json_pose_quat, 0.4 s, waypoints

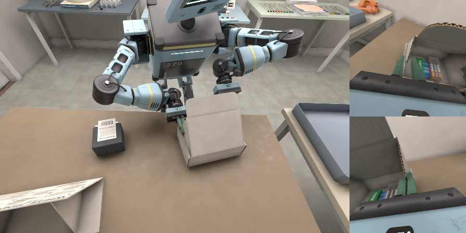R 563 -117 107, 100 0 -3, 0 -100 0, 2. L 525 114 145, 90 0 -45, 0 -100 -1, 20. Base. Camera 941 -268 667, -63 18 -76, 24 97 3
{"right": {"position": [0.563, -0.117, 0.107], "rotation": [0.001, -0.718, 0.000, -0.696], "gripper": 0.002}, "left": {"position": [0.525, 0.114, 0.145], "rotation": [0.003, -0.850, 0.001, -0.527], "gripper": 0.020}, "base": [0.000, 0.000, 0.000]}

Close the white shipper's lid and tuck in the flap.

{"right": {"position": [0.563, -0.117, 0.108], "rotation": [-0.001, -0.714, 0.002, -0.700], "gripper": 0.000}, "left": {"position": [0.512, 0.175, 0.181], "rotation": [0.040, -0.901, 0.090, -0.424]}}
